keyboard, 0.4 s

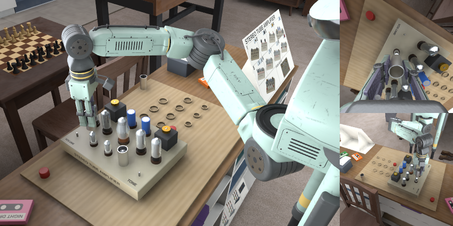R -218 602 724, 0 100 0, 12 0 99, 29. Base. Camera 785, 2 62 78, 100 -4 0

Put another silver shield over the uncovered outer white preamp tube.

> f8 x9
